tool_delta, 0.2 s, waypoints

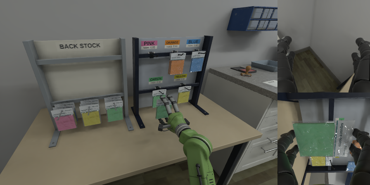R 129 379 559, -29 0 96, 0 -100 0, 112, tips 18 -63 148, 18 65 147, -18 64 147, -18 -63 147. L -609 142 149, -87 20 44, 41 -21 89, 126, tips 18 74 147, 18 -74 147, -18 -74 147, -18 74 147. Base. Head -5 27. Camera 513, 0 46 89, 100 0 0

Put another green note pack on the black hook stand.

R454499500500500500485t500513502i500479503m500482503r500521503 L500500500 B500500500 E499500
